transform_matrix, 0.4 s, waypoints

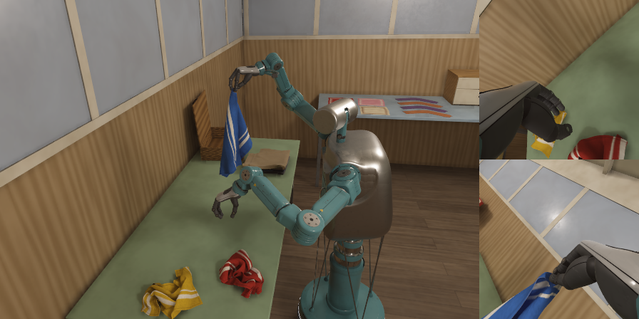R 570 -82 642, 52 24 -82, 75 34 57, 0, tips 11 44 123, 20 40 121, 5 55 127. L 544 330 233, 1 0 -100, -100 0 -1, 29, tips 15 -25 124, 21 -69 125, 4 -69 125. Base. Camera 270 1487 1040, 16 -89 -43, -99 -17 -3
right matrix: -0.419 0.745 0.518 0.570 0.908 0.343 0.241 -0.082 0.002 0.572 -0.821 0.642; gripper: 0.000; thumb: 0.011 0.044 0.123; index: 0.020 0.040 0.121; middle: 0.005 0.055 0.127
left matrix: -0.004 -1.000 0.006 0.544 -1.000 0.004 -0.002 0.330 0.002 -0.006 -1.000 0.233; gripper: 0.029; thumb: 0.015 -0.025 0.124; index: 0.021 -0.069 0.125; middle: 0.004 -0.069 0.125
base: 0.000 0.000 0.000

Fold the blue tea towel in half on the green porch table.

right matrix: -0.447 0.735 0.511 0.568 0.895 0.365 0.257 -0.082 0.002 0.572 -0.821 0.639; thumb: 0.021 0.080 0.102; index: 0.018 0.026 0.113; middle: 0.005 0.036 0.117
left matrix: -0.013 -1.000 -0.002 0.545 -0.999 0.013 -0.031 0.325 0.031 0.002 -1.000 0.235; gripper: 0.035; thumb: 0.015 -0.022 0.124; index: 0.021 -0.072 0.125; middle: 0.004 -0.072 0.125
